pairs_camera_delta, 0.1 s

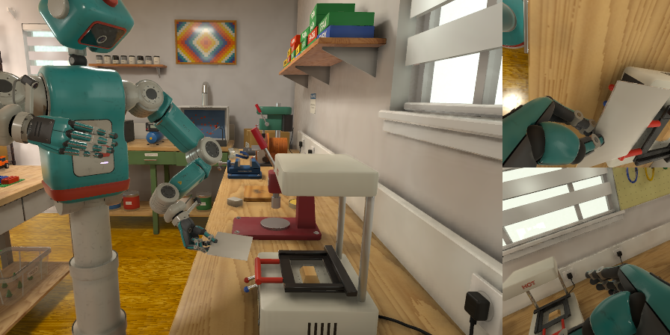R -233 -47 516, 65 17 74, 73 10 -67, 63, tips 10 -8 81, 14 69 82, 3 70 83, -8 70 80, -19 69 68. L -88 178 786, 91 18 -38, 11 -97 -21, 0, tips 10 -26 82, 15 -33 83, 4 -33 83, -7 -27 39, -14 -27 35. Camera 459, 1 -98 -20

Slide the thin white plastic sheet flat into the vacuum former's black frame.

R: position x=+0 y=+0 z=+0 rotation rx=-0.1 ry=+0.0 rz=-0.1 | L: position x=+26 y=+4 z=-44 rotation rx=-0.2 ry=-2.6 rz=+0.2 grip=+1 thumb thumb_x=+1 thumb_y=-9 thumb_z=-4 index index_x=+0 index_y=+3 index_z=-2 middle middle_x=-1 middle_y=+3 middle_z=-2 ring ring_x=+0 ring_y=+1 ring_z=+1 little little_x=+1 little_y=+0 little_z=+0
